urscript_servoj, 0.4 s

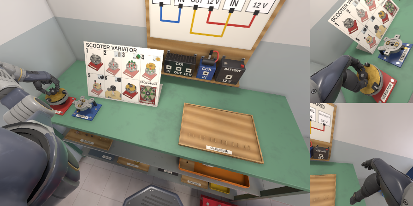R joints 97 50 -26 130 71 -100 27, 338 -408 1130, 47 15 -87, 81 -46 36, 96, tips 15 -12 123, 21 106 124, 4 106 125, -13 107 122, -28 104 102. L joints 64 71 14 24 23 -95 -89, 406 680 905, 0 0 -100, -92 39 0, 24, tips 16 -26 124, 24 -64 125, 6 -65 125, -10 -43 56, -22 -42 51. Torso joints 568. Base. Head 18 52. Camera 104 24 1423, 59 19 -78, 31 -95 0
servoj([1.6892, 0.8770, -0.4509, 2.2775, 1.2423, -1.7385, 0.4739]) # right
rq_move(0) # right
set_thumb([0.015, -0.012, 0.123]) # right
set_index([0.021, 0.106, 0.124]) # right
set_middle([0.004, 0.106, 0.125]) # right
set_ring([-0.013, 0.107, 0.122]) # right
set_little([-0.028, 0.104, 0.102]) # right
servoj([1.1119, 1.2358, 0.2524, 0.4228, 0.4077, -1.6550, -1.5586]) # left
rq_move(193) # left
set_thumb([0.016, -0.026, 0.124]) # left
set_index([0.024, -0.064, 0.125]) # left
set_middle([0.006, -0.065, 0.125]) # left
set_ring([-0.010, -0.043, 0.056]) # left
set_little([-0.022, -0.042, 0.051]) # left
set_torso([0.568])
set_base([0.000, 0.000, 0.0000])
set_head([0.3149, 0.9000])

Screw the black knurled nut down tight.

servoj([1.6891, 0.8784, -0.4504, 2.2782, 1.2426, -1.7394, 0.4751]) # right
servoj([1.1285, 1.2965, 0.2385, 0.3049, 0.4122, -1.6489, -1.6374]) # left
rq_move(232) # left
set_thumb([0.016, -0.045, 0.119]) # left
set_index([0.022, -0.055, 0.123]) # left
set_middle([0.005, -0.057, 0.122]) # left
set_ring([-0.011, -0.043, 0.055]) # left
set_little([-0.021, -0.041, 0.051]) # left
set_base([0.000, 0.000, 0.0001])
set_head([0.3133, 0.8986])
